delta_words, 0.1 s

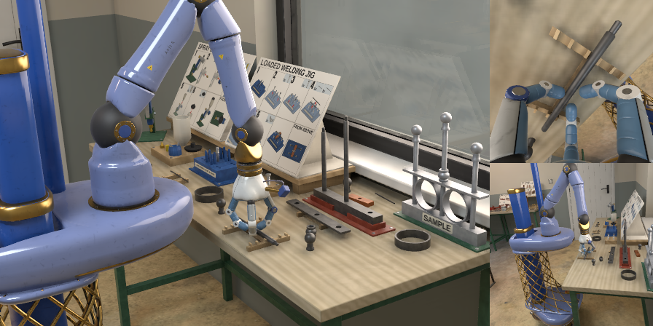R -15 695 1594, 0 100 -1, -87 0 -50, 26, tips 0 -20 133, 19 11 133, -18 10 133. Base. Camera 710, -2 31 95, 100 5 0

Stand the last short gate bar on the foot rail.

R down 3 close 8t500504500i496497500m504498500
